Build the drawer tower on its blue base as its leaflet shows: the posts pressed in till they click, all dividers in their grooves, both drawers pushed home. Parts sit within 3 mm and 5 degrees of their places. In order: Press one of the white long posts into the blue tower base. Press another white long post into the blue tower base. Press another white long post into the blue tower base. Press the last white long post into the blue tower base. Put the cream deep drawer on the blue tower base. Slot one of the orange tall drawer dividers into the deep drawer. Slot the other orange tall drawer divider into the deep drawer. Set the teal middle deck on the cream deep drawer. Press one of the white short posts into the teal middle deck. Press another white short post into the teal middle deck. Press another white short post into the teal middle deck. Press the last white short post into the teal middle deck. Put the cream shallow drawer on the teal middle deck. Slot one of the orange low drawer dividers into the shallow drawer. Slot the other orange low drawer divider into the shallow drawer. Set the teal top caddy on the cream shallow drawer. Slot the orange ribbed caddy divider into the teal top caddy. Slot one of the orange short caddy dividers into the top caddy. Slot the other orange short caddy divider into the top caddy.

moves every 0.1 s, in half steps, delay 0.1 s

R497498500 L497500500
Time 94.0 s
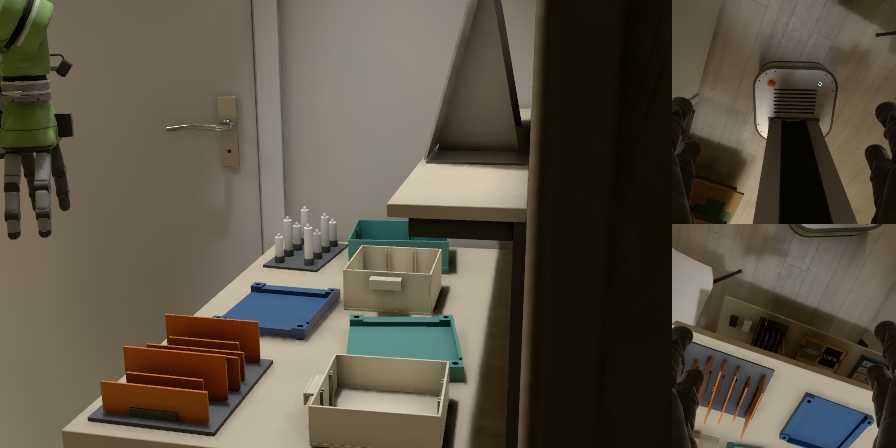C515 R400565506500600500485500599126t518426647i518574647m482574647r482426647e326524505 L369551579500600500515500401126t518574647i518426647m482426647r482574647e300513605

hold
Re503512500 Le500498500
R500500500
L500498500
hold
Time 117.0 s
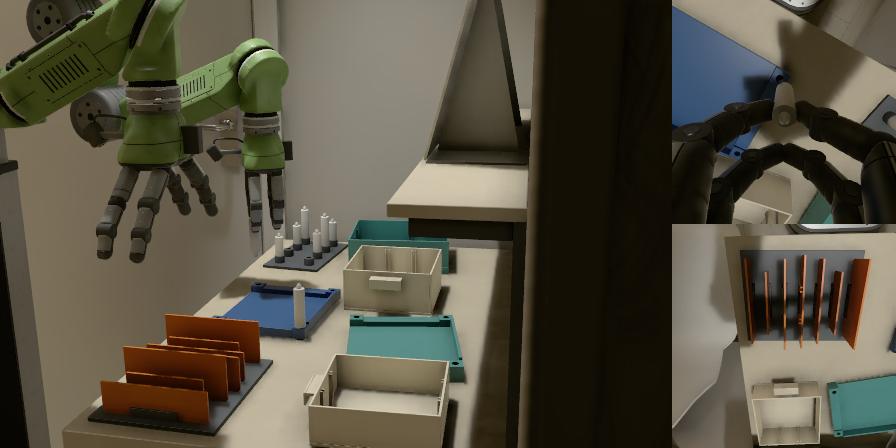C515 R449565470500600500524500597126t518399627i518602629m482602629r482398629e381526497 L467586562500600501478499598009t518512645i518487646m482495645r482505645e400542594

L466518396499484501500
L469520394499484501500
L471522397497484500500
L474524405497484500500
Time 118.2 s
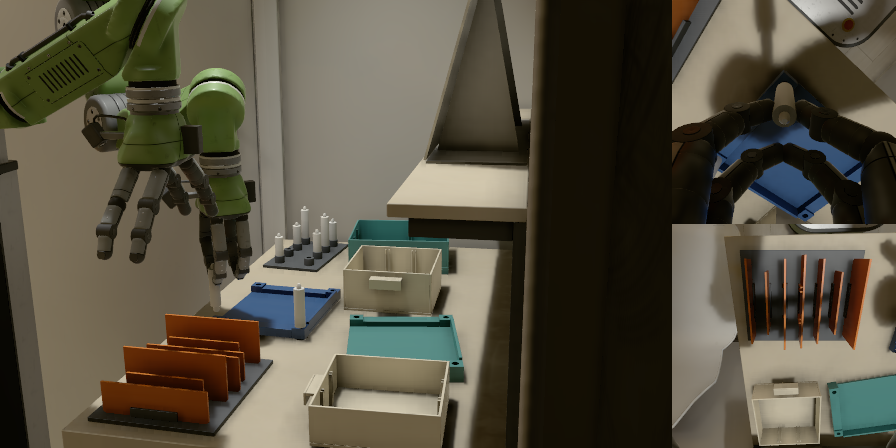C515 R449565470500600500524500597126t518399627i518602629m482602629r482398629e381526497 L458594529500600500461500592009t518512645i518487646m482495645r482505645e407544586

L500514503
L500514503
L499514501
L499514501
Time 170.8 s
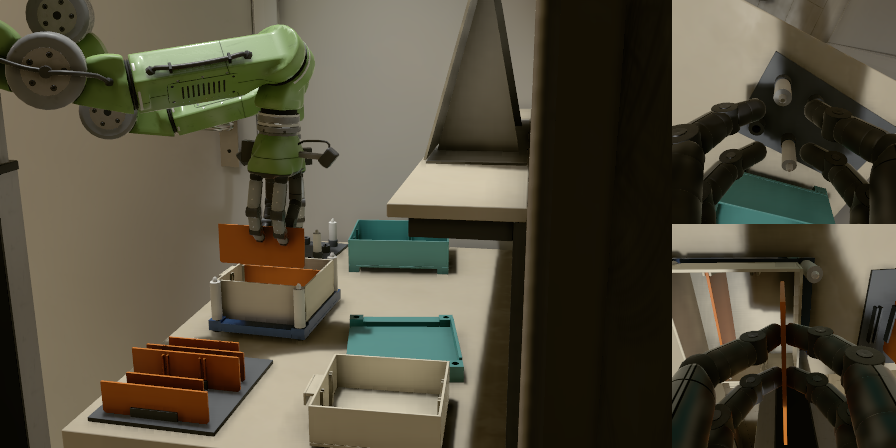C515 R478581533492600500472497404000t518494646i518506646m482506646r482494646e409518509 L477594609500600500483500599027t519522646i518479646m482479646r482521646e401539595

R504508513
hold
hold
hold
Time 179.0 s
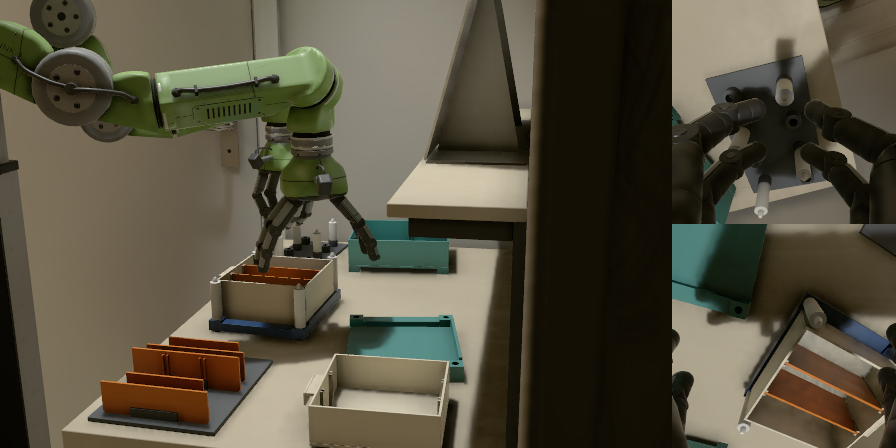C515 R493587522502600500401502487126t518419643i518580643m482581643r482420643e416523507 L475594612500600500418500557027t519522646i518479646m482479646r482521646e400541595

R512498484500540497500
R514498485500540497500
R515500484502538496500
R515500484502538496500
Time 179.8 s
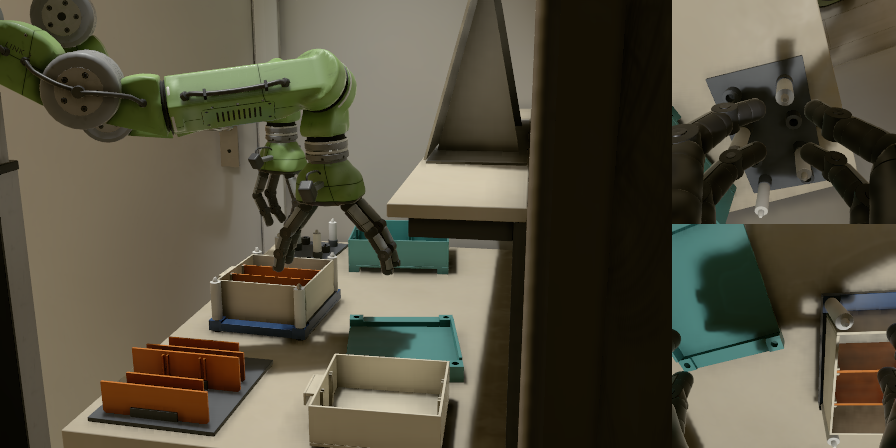C515 R500587516506600500408506540126t518419642i518581643m482581643r482420643e419523505 L475594612500600500418500557027t519522646i518479646m482479646r482521646e400541595

R514502485502540496500
R515502484502538496500
R515502484503538497500
R512504484503538497500
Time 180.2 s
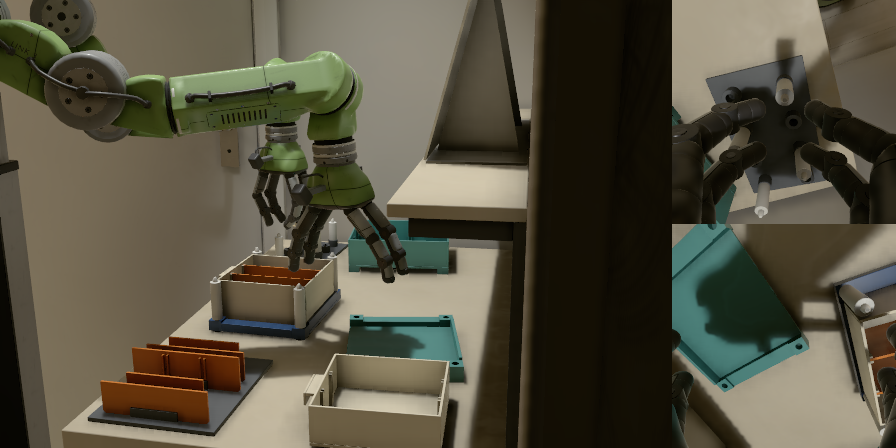C515 R503588513508600499424507565126t518419642i518581643m482581643r482420643e421524504 L475594612500600500418500557027t519522646i518479646m482479646r482521646e400541595

R514504485503538494500
R512506484504540496500
R515506484504540496500
R514508485504538496500
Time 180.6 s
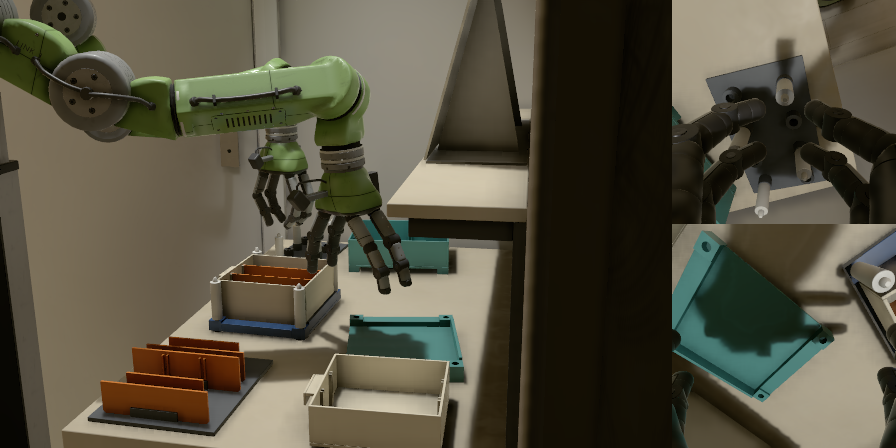C515 R507590509511599499449506586126t518419642i518581643m482581643r482420643e423524503 L475594612500600500418500557027t519522646i518479646m482479646r482521646e400541595

R514508485503538494500
R514508485504538496500
R514512485504538496500
R515514484504538496500
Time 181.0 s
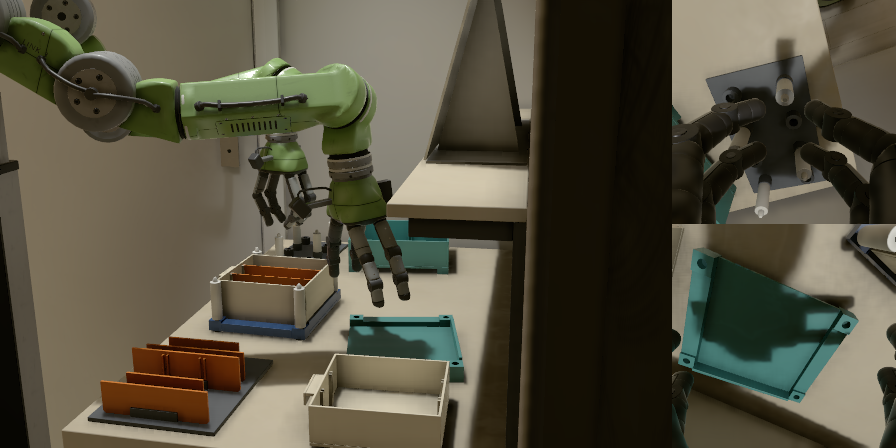C515 R510592506513599499472505596126t518419642i518581643m482581643r482420643e425524502 L475594612500600500418500557027t519522646i518479646m482479646r482521646e400541595

R512518484504538496500
R514522485506538495500
R512528486504534496500
R508532488503526497500
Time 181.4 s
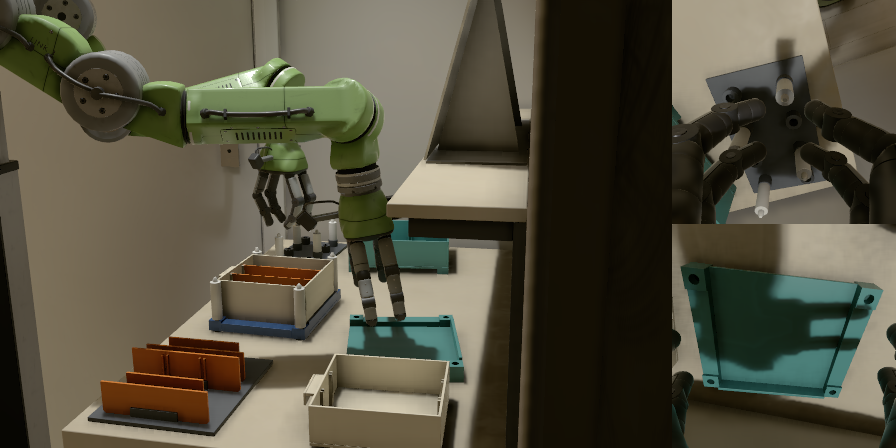C515 R513597503515599499500501600126t518419642i518581643m482581643r482420643e428523501 L475594612500600500418500557027t519522646i518479646m482479646r482521646e400541595

R505530493503516497500
R500518497
hold
hold
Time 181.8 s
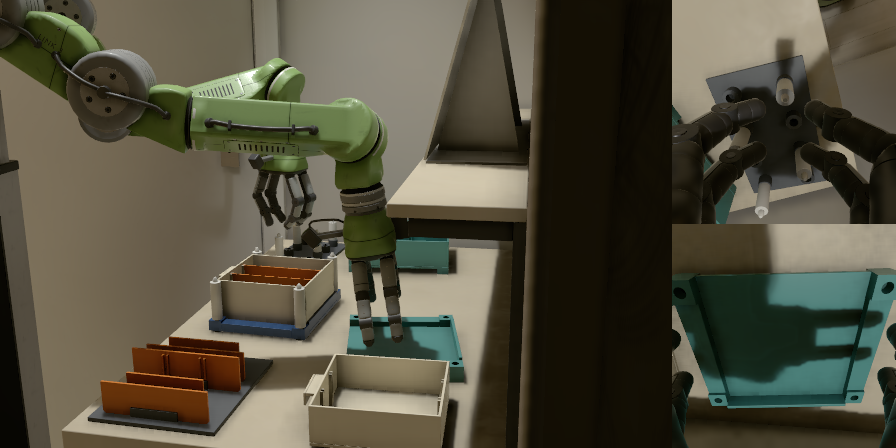C515 R514602502516599499507500600126t518419642i518581643m482581643r482420643e429523500 L475594612500600500418500557027t519522646i518479646m482479646r482521646e400541595

hold
hold
hold
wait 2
R497506500 L496498498
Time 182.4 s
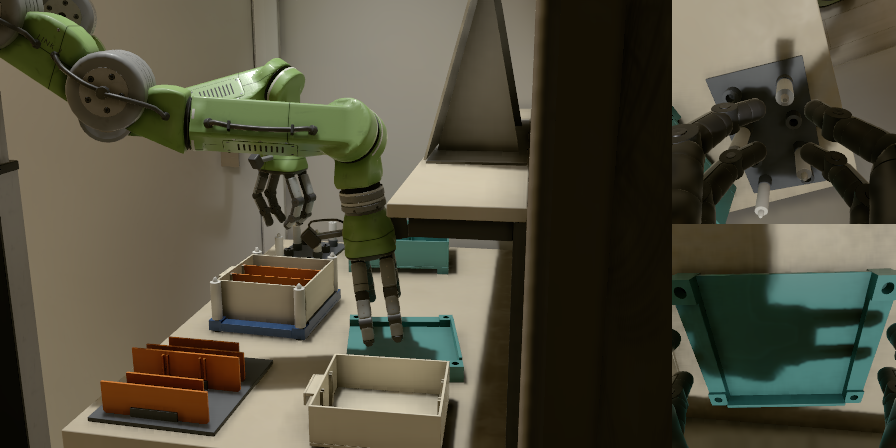C515 R514602502516599499507500600126t518419642i518581643m482581643r482420643e429523500 L475594612500600500418500557027t519522646i518479646m482479646r482521646e400541595

R497514500
R497524500
R499530499
R497526500
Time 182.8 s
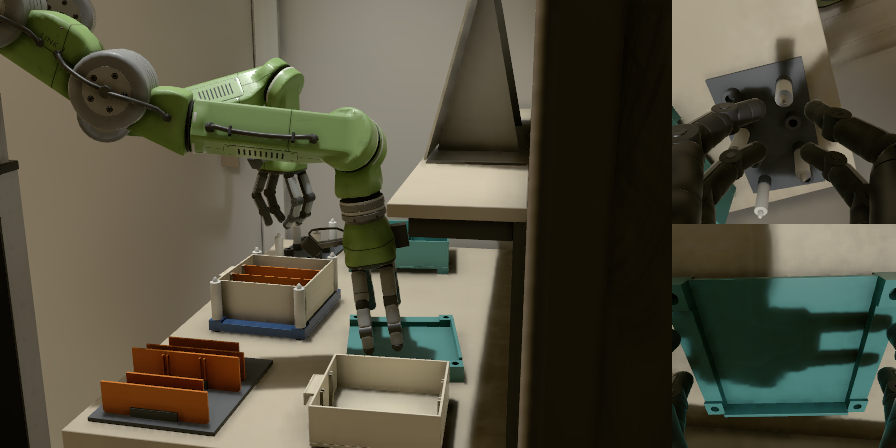C515 R514607502515599499507500600126t518419642i518581643m482581643r482420643e430523500 L474594612500600500418500557027t519522646i518479646m482479646r482521646e400541595

R497516500
R490506501
R480502499
R467502500t500500501
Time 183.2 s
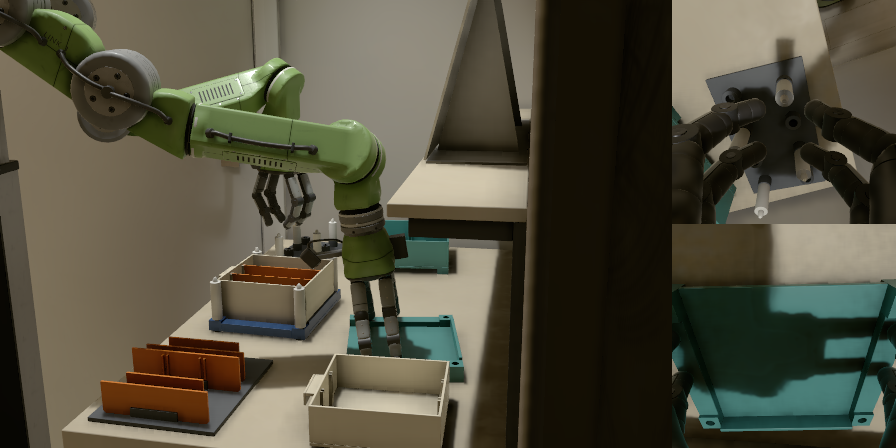C515 R512609502516599499507500600126t518419642i518581643m482581643r482420643e429524500 L474594612500600500418500557027t519522646i518479646m482479646r482521646e400541595

R459502502
R455502503
R455502503
R462502502
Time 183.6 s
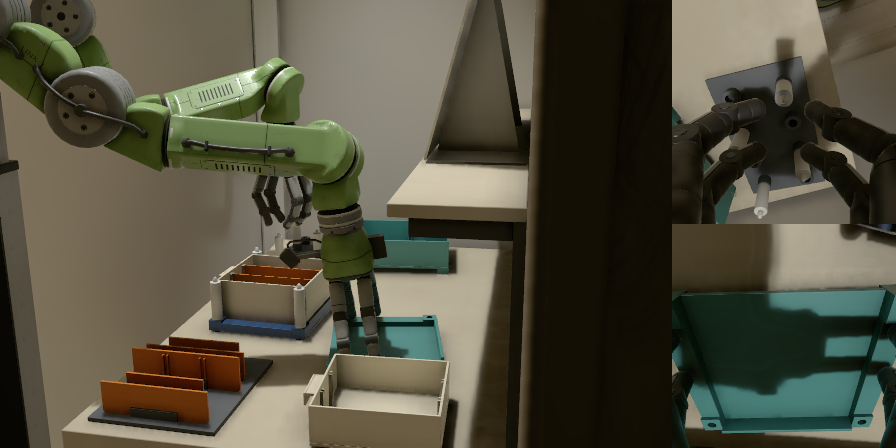C515 R505608503516599499507500600126t518419643i518581643m482581643r482420643e419530500 L474594612500600500418500557027t519522646i518479646m482479646r482521646e400541595

R473504500
R484502501
hold
R496502498500502500500
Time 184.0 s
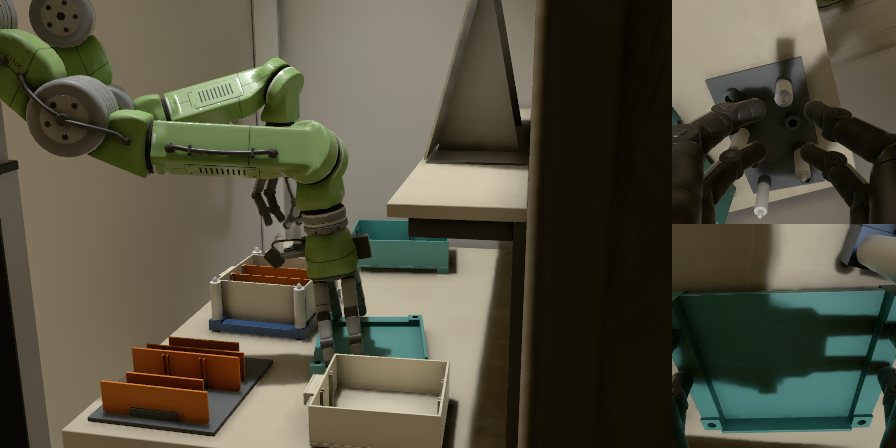C515 R502609503516599499506500600126t518418643i518581643m482581643r482420643e416531500 L474594612500600500418500557027t519522646i518479646m482479646r482521646e400541595

R496502498
Rt501501500
Ri500499500
R496496498
R497488500t501499499i500502498m500502498r500497498
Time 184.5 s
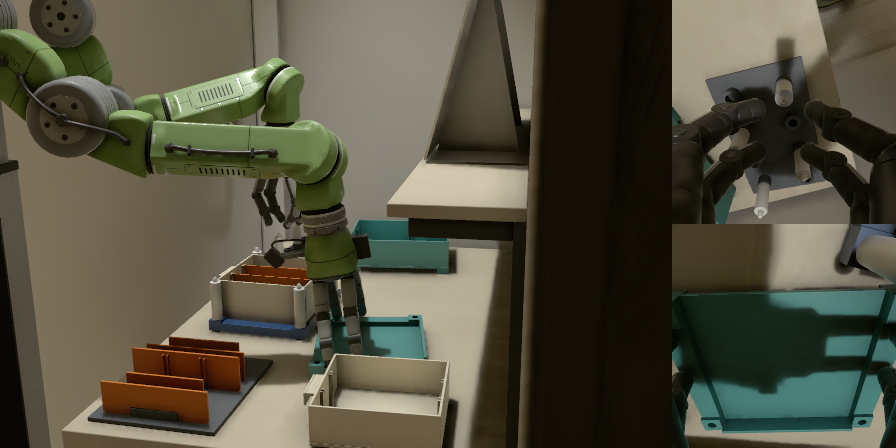C515 R502608503516599499507500600126t519419642i518581642m482581643r482420643e416532500 L474594612500600500418500557027t519522646i518479646m482479646r482521646e400541595

R497476500t500492494i500508494m500508494r500492494
R497468500500498500500t500491494i500509494m500509494r500491494
R499462499499492501500m500507495
R501458499497484503500
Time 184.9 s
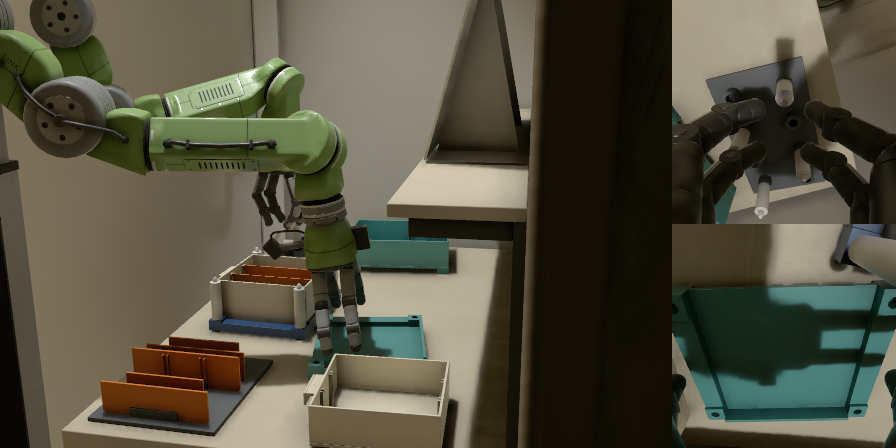C515 R501604503516599499506500600126t519411637i518588637m482588638r482412638e415531500 L474594612500600500418500557027t519522646i518479646m482479646r482521646e400541595

R504458499496474501500
R504464499496468501500
R504470499496464504500
R506474500496464504500
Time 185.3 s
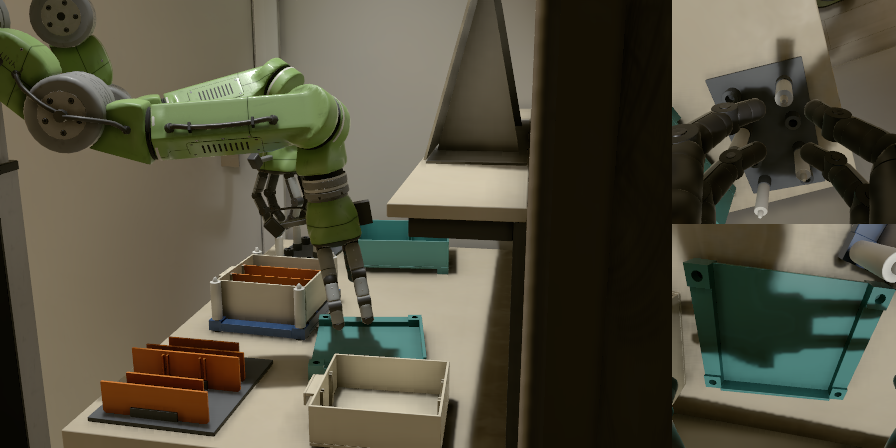C515 R503596503515599499486503599126t519410636i518590636m482590636r482410637e416529500 L474594612500600500418500557027t519522646i518479646m482479646r482521646e400541595

R507476499494464503500
R504480499494464503500
R504482499496464504500
R504484499496464504500
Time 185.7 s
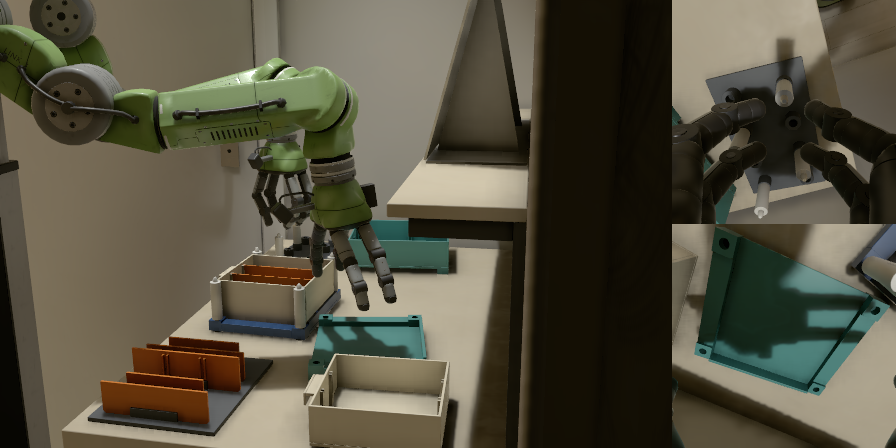C515 R504591503513599499460506591126t519410636i518590636m482590636r482410637e419527500 L475594612500600500418500557027t519522646i518479646m482479646r482521646e400541595

R506484497496464501500
R504488499496464501500
R504490499497464503500
R506492500496464504500
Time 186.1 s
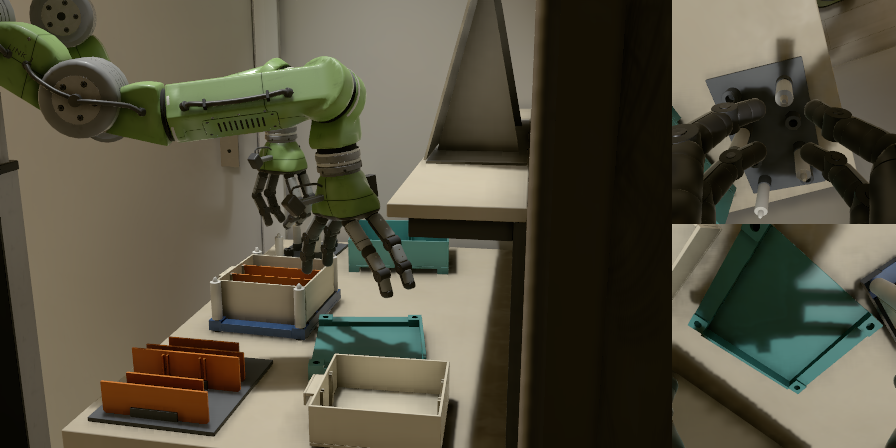C515 R506588503511599499434508575126t519410636i518590636m482590636r482410637e421525500 L474594612500600500418500557027t519522646i518479646m482479646r482521646e400541595

R504494499496464504500
R504494499497464503500
R504498499497464503500
R506502500497464503500
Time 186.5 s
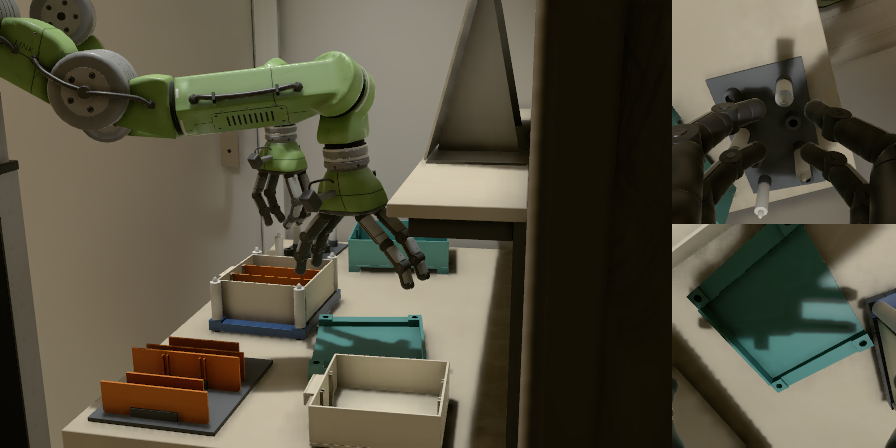C515 R507588503509600499416508554126t519410636i518590636m482590636r482410637e424522500 L475594612500600500418500557027t519522646i518479646m482479646r482521646e400541595

R504506499497462503500
R504510499499462501500
R504514499497464500500
R504524499499466501500
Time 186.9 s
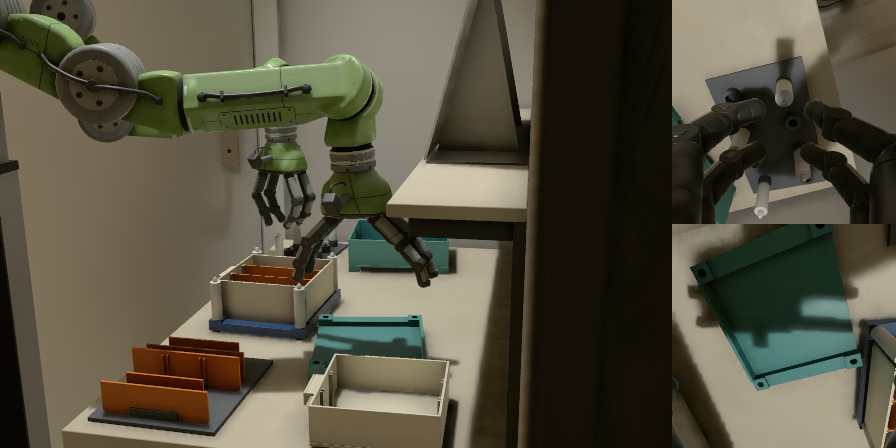C515 R508589503507600500406507532126t519410636i518590636m482590636r482410637e427521500 L474594612500600500418500557027t519522646i518479646m482479646r482521646e400541595

R504542499499466501500
R504556499499468501500
R500554500499480501500
R499542499499492499500
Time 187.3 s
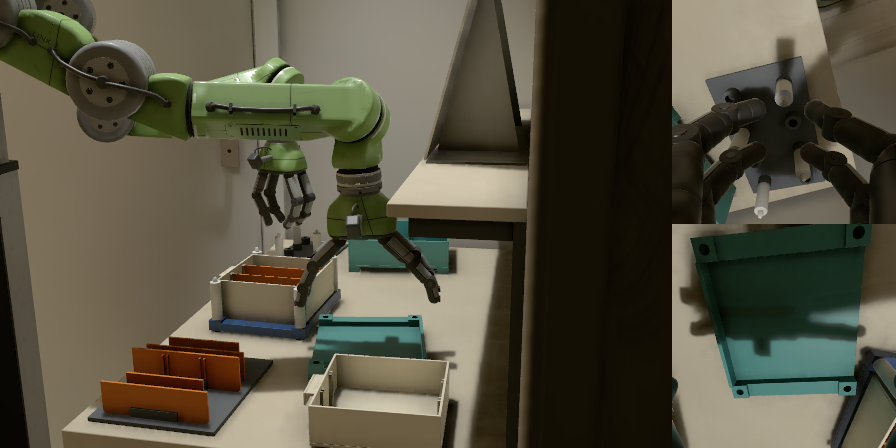C515 R510600503505600500400505508126t519410636i518590636m482590636r482410637e431520500 L475594612500600500418500557027t519522646i518479646m482479646r482521646e400541595

R499524499
hold
hold
hold
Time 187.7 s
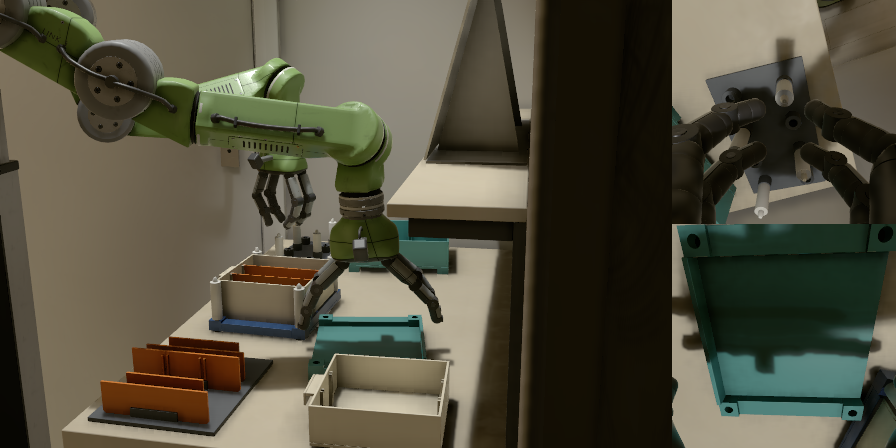C515 R510604503506600499400506507126t519410636i518590636m482590636r482410637e431520501 L474594612500600500418500557027t519522646i518479646m482479646r482521646e400541595

R496516498
R497534500
R497540500
R499534501
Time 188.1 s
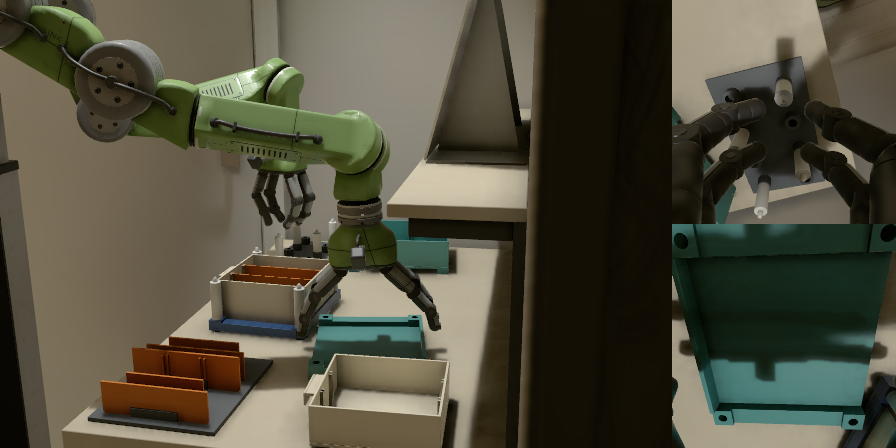C515 R510609503506600499400506507126t519410636i518590636m482590636r482410637e433520501 L474594612500600500418500557027t519522646i518479646m482479646r482521646e400541595

R497526500
R497514500
R496506498
hold
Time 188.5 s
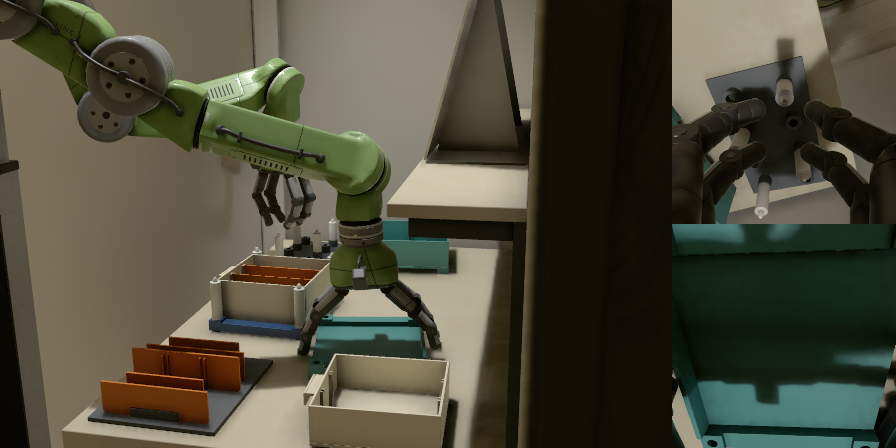C515 R510614503506600499400506507126t519410636i518590636m482590636r482410637e435519501 L475594612500600500418500557027t519522646i518479646m482479646r482521646e400541595

hold
Rt499504503i500498502m500497502r500504503
Rt499506504i500495503m500495503r500506504
Rt500506504i500495504m500495504r500506504
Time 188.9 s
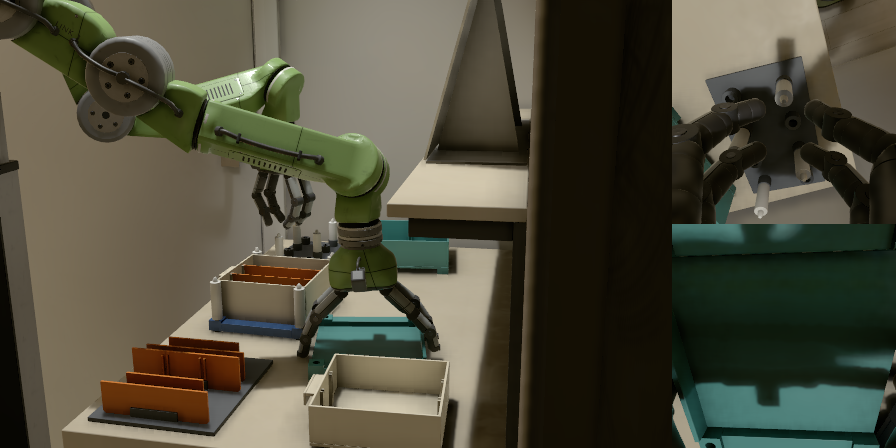C515 R510614503506600499400506507126t518414639i518587638m482587638r482414639e435519501 L474594612500600500418500557027t519522646i518479646m482479646r482521646e400541595

Rt500505503i500495503m500496503r500501500
Rt500504503i500495503m500496503
Rt500498499i500494504m500494504r500499500
Ri500500501r500499500
Rt500504501i500496502m500495502r500504502
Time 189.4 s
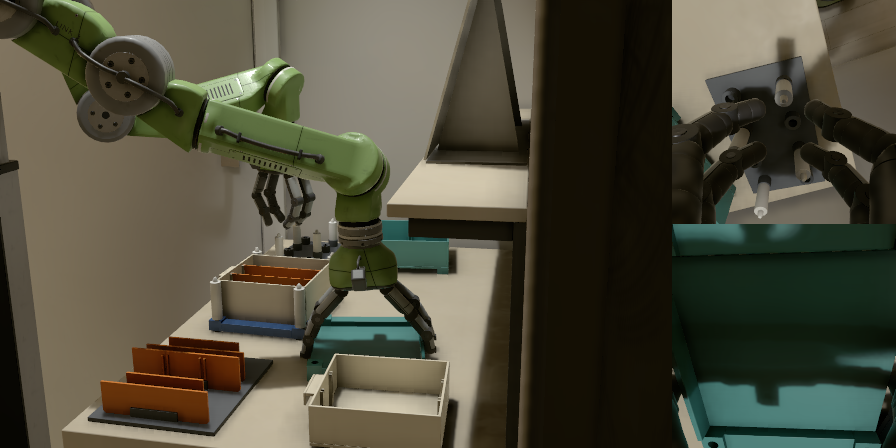C515 R509613503506600499400506507126t518415640i518585640m482586640r482414639e435519501 L474594612500600500418500557027t519522646i518479646m482479646r482521646e400541595

Rt500510504i500487505m500487505r500512505
Rt500514506i500479508m500478508r500520508
Rt500513506i500478508m500477508r500519507
Rm500477508
Ri500478508
hold
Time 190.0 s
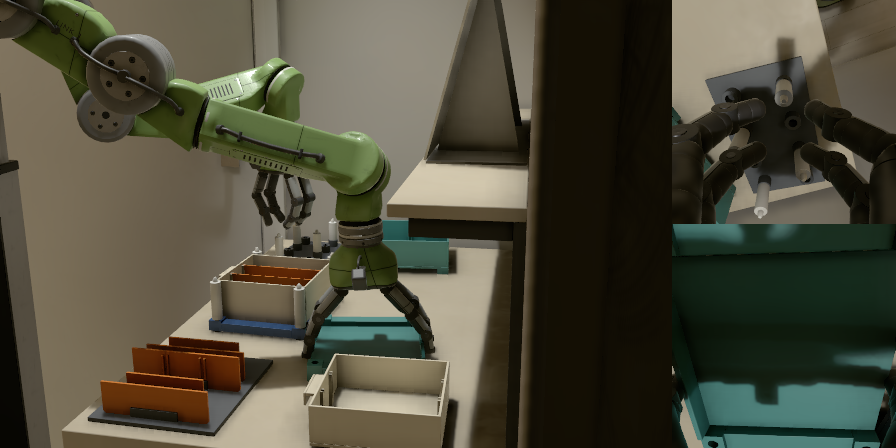C515 R509613503506600499400506507126t518418642i518583641m482583641r482418641e435519501 L474594612500600500418500557027t519522646i518479646m482479646r482521646e400541595

hold
R499498499
R499492499
R499482499
R499470499
R497454500 L497498500
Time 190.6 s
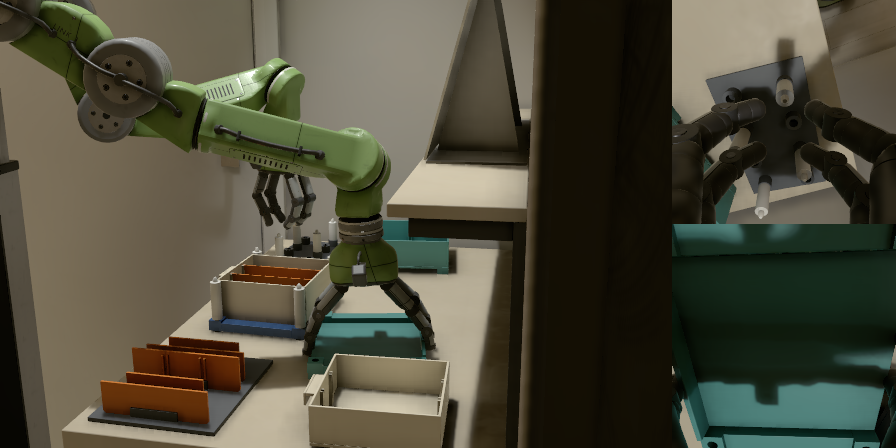C515 R510609503506600499400506507126t518418642i518583641m482583641r482417641e433520501 L475594611500600500418500557027t519522646i518479646m482479646r482521646e400541595

R497438500
R497418500
R497402500
R500392500
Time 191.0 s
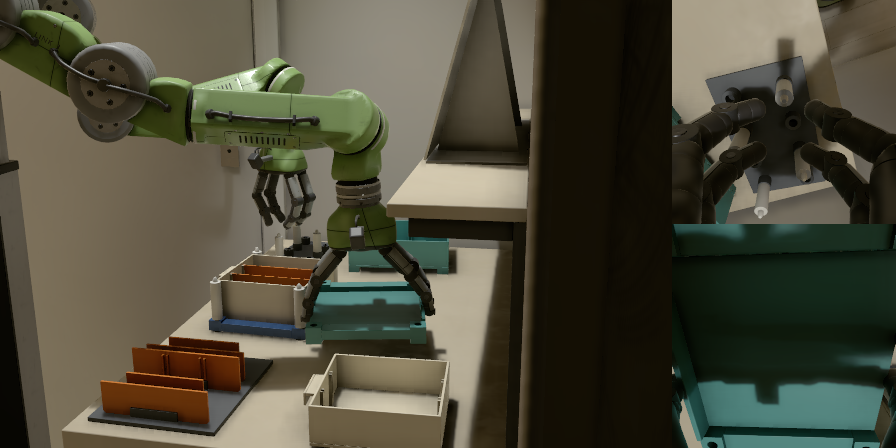C515 R509594503507600499401507507126t518418642i518583641m482583641r482417641e428521500 L475594612500600500418500557027t519522646i518479646m482479646r482521646e400541595

R500390500
R494390505
R488392514
R473402530500504503500
